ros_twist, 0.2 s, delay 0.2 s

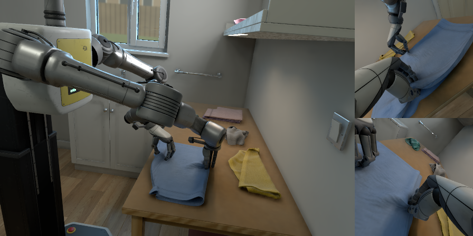R 628 156 819, 0 3 -100, 9 100 3, 0, tips 16 36 134, 24 49 134, 6 53 136, -11 51 132. L 418 179 819, 3 0 -100, -100 9 -3, 23, tips 16 -35 134, 25 -72 135, 6 -75 135, -11 -75 132. Base. Camera 577 -806 1363, -10 94 -33, 99 13 8

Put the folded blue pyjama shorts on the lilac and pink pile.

right_twist: {linear: {x: 0.000, y: 0.000, z: 0.000}, angular: {x: 0.00, y: 0.00, z: 0.00}}
right_gripper: {position: 0.000}
right_thumb: {thumb_x: 0.000, thumb_y: 0.000, thumb_z: 0.000}
right_index: {index_x: 0.000, index_y: 0.000, index_z: 0.000}
right_middle: {middle_x: 0.000, middle_y: 0.000, middle_z: 0.000}
right_ring: {ring_x: 0.000, ring_y: 0.000, ring_z: 0.000}
left_twist: {linear: {x: -0.007, y: 0.000, z: 0.006}, angular: {x: 0.02, y: -0.04, z: -0.01}}
left_gripper: {position: 0.061}
left_thumb: {thumb_x: 0.004, thumb_y: -0.006, thumb_z: 0.001}
left_index: {index_x: 0.000, index_y: 0.017, index_z: 0.005}
left_middle: {middle_x: 0.000, middle_y: 0.018, middle_z: 0.004}
left_ring: {ring_x: 0.000, ring_y: 0.000, ring_z: 0.000}
cmd_vel: {linear: {x: 0.000, y: 0.000}, angular: {z: 0.00}}
